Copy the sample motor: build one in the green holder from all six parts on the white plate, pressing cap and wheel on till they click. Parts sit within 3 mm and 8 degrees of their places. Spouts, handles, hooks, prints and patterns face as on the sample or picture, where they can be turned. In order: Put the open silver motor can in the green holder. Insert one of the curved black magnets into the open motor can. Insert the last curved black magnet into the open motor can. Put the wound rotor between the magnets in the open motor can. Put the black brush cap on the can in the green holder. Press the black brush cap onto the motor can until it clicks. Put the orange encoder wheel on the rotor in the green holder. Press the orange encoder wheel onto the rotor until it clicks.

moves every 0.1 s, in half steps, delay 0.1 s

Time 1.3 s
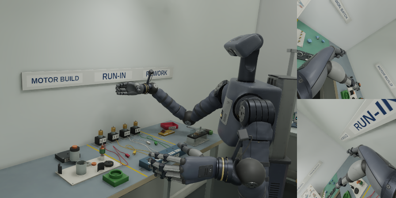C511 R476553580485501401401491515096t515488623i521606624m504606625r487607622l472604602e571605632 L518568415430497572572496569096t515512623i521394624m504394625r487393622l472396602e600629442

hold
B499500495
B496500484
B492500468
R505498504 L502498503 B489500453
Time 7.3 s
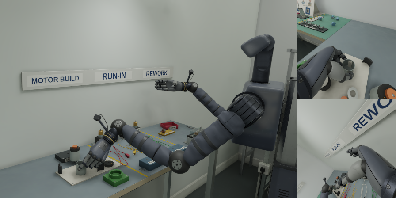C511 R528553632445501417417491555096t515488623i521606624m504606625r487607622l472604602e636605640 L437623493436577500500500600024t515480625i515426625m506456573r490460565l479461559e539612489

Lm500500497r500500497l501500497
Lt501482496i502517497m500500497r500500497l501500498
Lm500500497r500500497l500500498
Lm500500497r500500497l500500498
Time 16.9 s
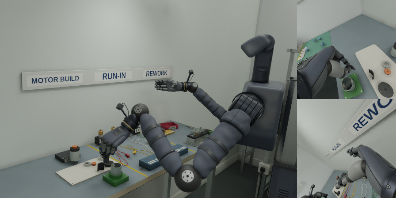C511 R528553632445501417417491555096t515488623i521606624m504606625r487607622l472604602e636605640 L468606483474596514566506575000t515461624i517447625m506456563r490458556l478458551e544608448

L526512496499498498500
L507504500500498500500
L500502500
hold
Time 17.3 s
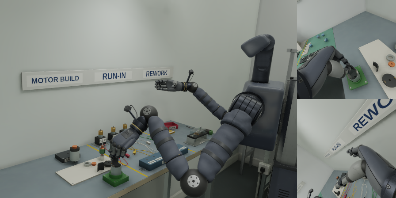C511 R528553632445501417417491555096t515488623i521606624m504606625r487607622l472604602e636605640 L472608483474596514565506576000t515461624i517447625m506455562r490457556l478458551e546610447

hold
L499506498502494496500
L501512497502490496500
L503512501492492507500
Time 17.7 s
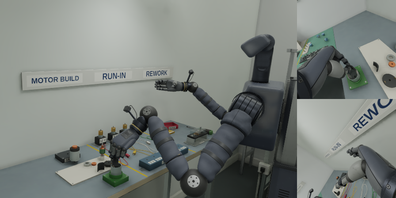C511 R528553632445501417417491555096t515488623i521606624m504606625r487607622l472604602e636605640 L472609482475596514563505578000t515461624i517447625m506455562r490457556l478458551e546610448

L503506505480498517500
L505504504478500518500
L504508502484500512500
L501512502491500505500
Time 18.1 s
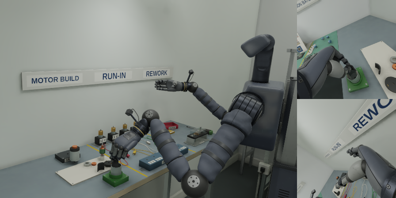C511 R528553632445501417417491555096t515488623i521606624m504606625r487607622l472604602e636605640 L473610482465594502560521578000t516461623i517447625m506455562r490457556l478458551e548611446

L500516500
L499520498506504494500
L496522498511506491500
L497516499508504493500t501494498
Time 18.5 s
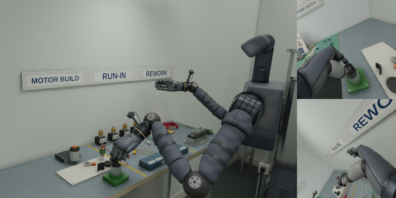C511 R528553632445501417417491555096t515488623i521606624m504606625r487607622l472604602e636605640 L473612482466594503561520577000t516459623i517446626m506455562r490457556l478458551e549611445

hold
hold
L500504500495500499500i501513495
L501498502486500499500
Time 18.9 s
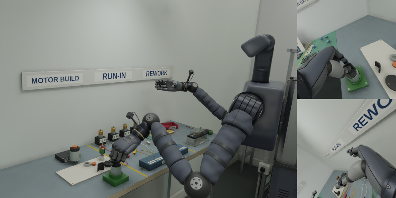C511 R528553632445501417417491555096t515488623i521606624m504606625r487607622l472604602e636605640 L472613482467594505562518577000t516460623i517446626m506455562r490457556l478458551e549611445

L499496505480502498500
L497496507480502498500e479484503
L499498503487500498500
hold
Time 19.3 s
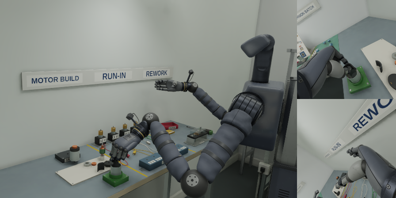C511 R528553632445501417417491555096t515488623i521606624m504606625r487607622l472604602e636605640 L472612483468595492563527573000t516461623i516447625m506455562r490457556l478458551e546609446

hold
hold
L501498502497500502500
L501496502494500506500
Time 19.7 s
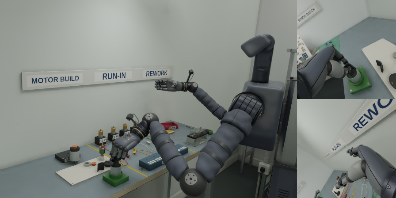C511 R528553632445501417417491555096t515488623i521606624m504606625r487607622l472604602e636605640 L472612483469595491563527573000t516461623i516447625m506455562r490457556l478458551e546609446

L501496502492500507500
L503496501492500507500
hold
Lt501491497i502510496
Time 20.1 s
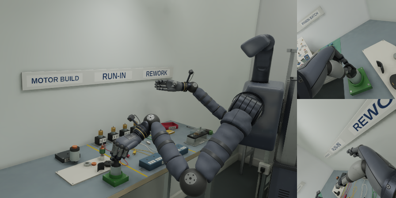C511 R528553632445501417417491555096t515488623i521606624m504606625r487607622l472604602e636605640 L473612483464592487561534571000t516462624i516448625m506455562r490457556l478458551e546609446

hold
hold
L499500498500508500500
L497502499502512499500
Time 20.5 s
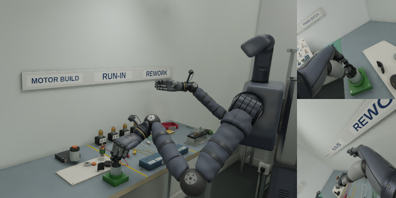C511 R528553632445501417417491555096t515488623i521606624m504606625r487607622l472604602e636605640 L473612483464592487562534571000t516462624i517448625m506455562r490457556l478458551e546609445

L499506498505508497500
L499508498508504493500
L496512498512502488500
L496514498512500486500
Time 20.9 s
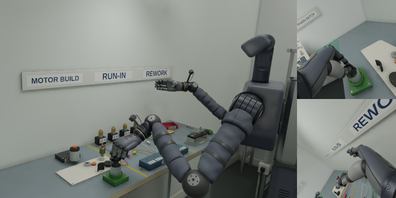C511 R528553632445501417417491555096t515488623i521606624m504606625r487607622l472604602e636605640 L472612483466594493567529569000t516461623i517447625m506455562r490457556l478458551e547609443

L497514499507500489500
hold
L500508500501500497500
hold
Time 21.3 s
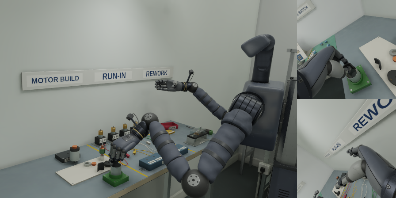C511 R528553632445501417417491555096t515488623i521606624m504606625r487607622l472604602e636605640 L472613483472596498568522570000t516461623i517447625m506455562r490457556l478458551e547609444

L500506500500500500500
L500502500495498503500
L503496501491498508500
L502494499489496509500
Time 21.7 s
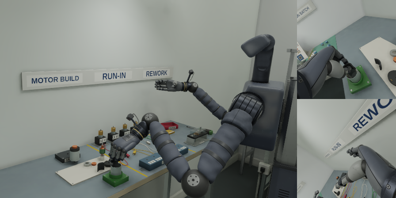C511 R528553632445501417417491555096t515488623i521606624m504606625r487607622l472604602e636605640 L472613483469595494567526570000t516461623i517447625m506455562r490457556l478458551e547609444

L499494498491496508500
hold
hold
hold
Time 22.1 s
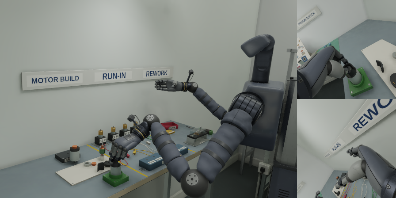C511 R528553632445501417417491555096t515488623i521606624m504606625r487607622l472604602e636605640 L472612482466594490565531570000t516461623i517447625m506455562r490457556l478458551e547609444

L502496499
L503494501502500499500
L504494502503500498500
L502496503502500496500
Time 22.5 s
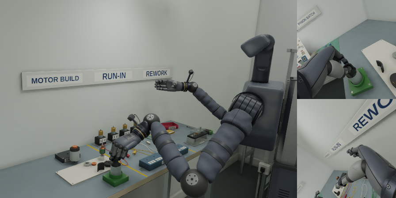C511 R528553632445501417417491555096t515488623i521606624m504606625r487607622l472604602e636605640 L472611483467594491565529570000t516461623i517447625m506455562r490457556l478458551e546609445

hold
Lt500491498
hold
hold
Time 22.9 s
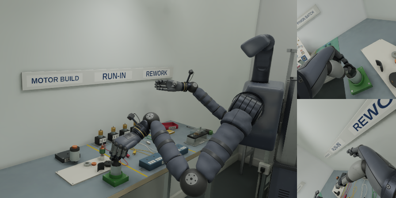C511 R528553632445501417417491555096t515488623i521606624m504606625r487607622l472604602e636605640 L472611483468594491565528570000t516462624i517447625m506455562r490457556l478458551e546609445

hold
L499502498509500495500e498498497
L498506497514500489500
L497506495519500484500
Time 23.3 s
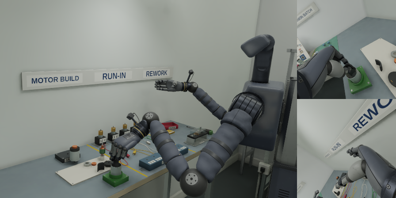C511 R528553632445501417417491555096t515488623i521606624m504606625r487607622l472604602e636605640 L472612483472596497566522571000t515462624i517447625m506455562r490457556l478458551e546608445

L497506495519500484500t501493497i501508497
L498504497513500490500t500498499i500503499
Lt500501500i500499500
Lt500502500i500498500
